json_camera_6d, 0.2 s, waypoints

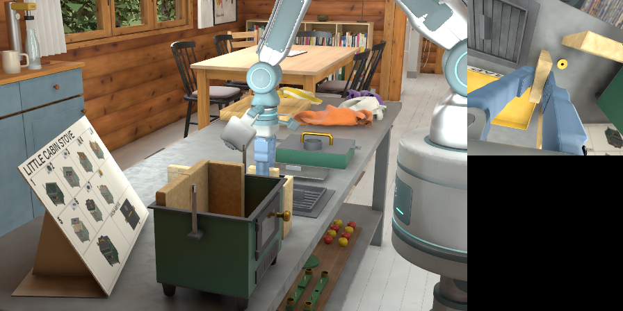R 74 48 1465, 0 96 28, -35 27 -90, 19. Base. Camera 590, 0 -96 -29
{"arm": {"position": [0.074, 0.048, 1.465], "rotation": [0.938, 0.099, -0.331, -0.346, 0.267, -0.900], "gripper": 0.019}, "base": [0.000, 0.000, 0.000]}

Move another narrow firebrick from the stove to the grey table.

{"arm": {"position": [0.074, 0.049, 1.465], "rotation": [0.939, 0.097, -0.331, -0.345, 0.268, -0.900], "gripper": 0.000}, "base": [0.000, 0.000, 0.000]}
